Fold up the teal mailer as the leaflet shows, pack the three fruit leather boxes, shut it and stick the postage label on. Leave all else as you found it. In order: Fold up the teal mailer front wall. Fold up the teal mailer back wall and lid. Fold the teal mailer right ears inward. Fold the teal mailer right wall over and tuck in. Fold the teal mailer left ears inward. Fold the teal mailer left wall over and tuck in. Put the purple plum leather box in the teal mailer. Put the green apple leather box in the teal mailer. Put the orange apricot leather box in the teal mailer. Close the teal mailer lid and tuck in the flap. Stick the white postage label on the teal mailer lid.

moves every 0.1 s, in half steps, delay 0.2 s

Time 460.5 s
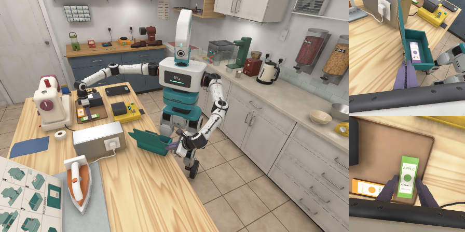C536 R347716528500600500552500415055e389642590 L501693434442568546532467589002e576645469

hold
R500500500500500500460
R500500500500500500460
R500500500500500500460
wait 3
R500500500500500500460
R500500500500500500490
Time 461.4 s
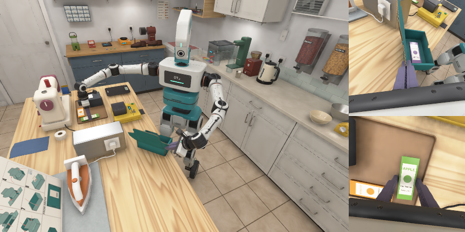C536 R347718528500600500552500415049e389642590 L501693434442568546532467589002e576645469

R500500500500500500490
R500500500500500500490
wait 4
R500480500
R500456500
R500422500
R503398501
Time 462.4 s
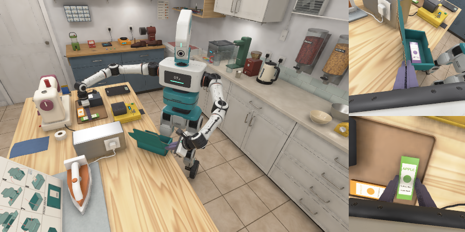C536 R347716528500600500552500415047e389642590 L501693434442568546532467589002e576645469

R511384502500504500500e500466504 Le500502500
R525388505497508502500e501468521
R554412513493516507500
R581440519489524509500
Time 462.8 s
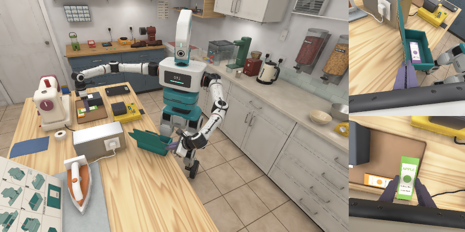C536 R348695528500600499551500414047e389636591 L501693434442568546532467589002e576645469

R602456522488532510500
R616466521485536510500
R625472510484536508500
R632476494484536505500
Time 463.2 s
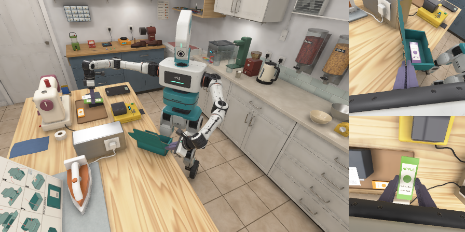C536 R364680532491599492536496407047e390635606 L501693434442568546532467589002e576645469

R633478470487534499500
R629480446488530493500
R621484425489524490500e487468409
R614486410490520488500
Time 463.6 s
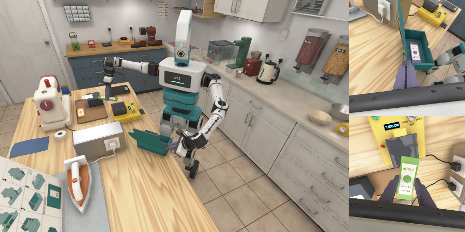C536 R392674531481597484510485402047e391635611 L501693434442568546532467589002e576646469

R611488403490518485500
R609492399490516485500
R608496402491516487500
R610502405491516487500e533478384
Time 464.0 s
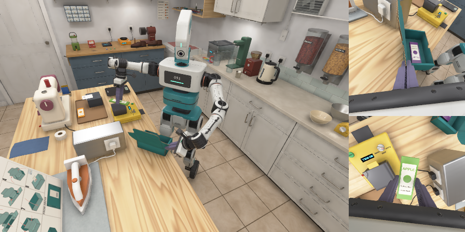C536 R417670513486597480492478403047e390629588 L501693434442568546532468589002e576645469

R612512411494516490500e542480388
R612522419496514491500e552490388
R611534429498512494500e560500393
R610542434500512496500e567502400
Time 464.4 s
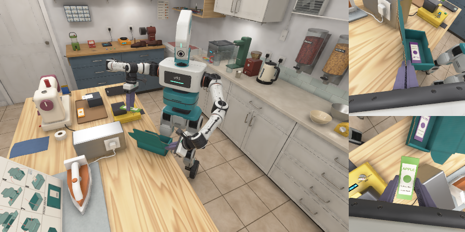C536 R440671493491597476478475406047e397624562 L501693434442568546532467589002e576645469

R610548439502510496500e574510405
R607552441504510495500e581514412
R593558445504508495500
R571564447505506497500
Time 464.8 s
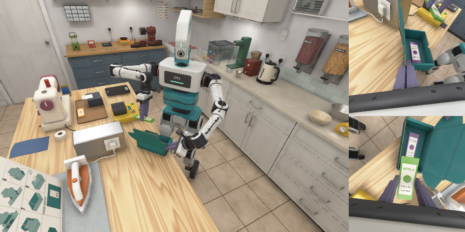C536 R464679478492597479468477408047e412624539 L501693434442568546532467589002e576645469

R545570452507504496500
R524574456508500495500
R509576466508500495500
R502574477508500495500
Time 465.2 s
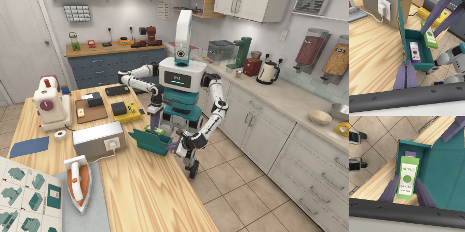C536 R480692467493599484463483409047e427630525 L501693434442568546532467589002e576645469

R499566487508500495500
R498554494508498495500
R499542498508500497500e509516496
R499532498508500497500
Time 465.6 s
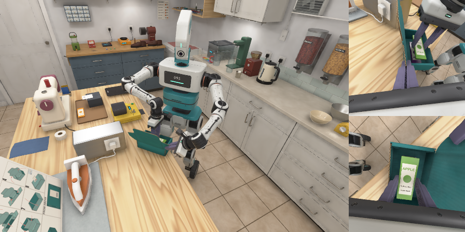C536 R481708462497600492462491408047e432639522 L501693434442568546532467589002e576645469

R499520498
R500510500502500499500
hold
hold
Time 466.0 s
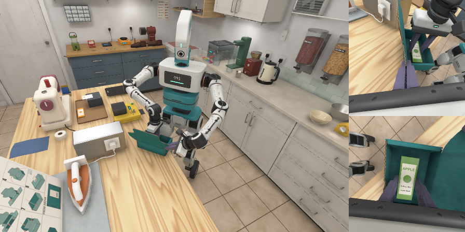C536 R481715461499600497463497407047e434643521 L501693434442568546532467589002e576646469

R500500500500500500510
R500500500500500500507
hold
hold
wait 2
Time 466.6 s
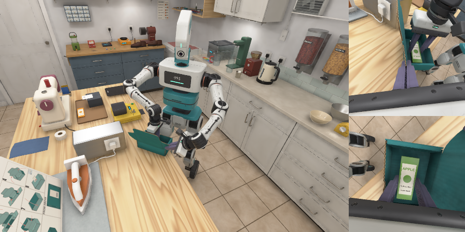C536 R481715461499600497463497407054e435643521 L501693434442568546532467589002e576646469

R500488500
R501466502496500500500
R499434510491500504500
R494404520485500507500
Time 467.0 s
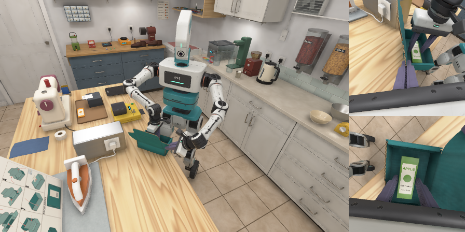C536 R481713461499600497463497407054e434642521 L501693434442568546532467589002e576646469

R481394536483500506500e450434532
R460400556483502506500e433440548
R431412566484504505500e417454567
R405426566489506502500
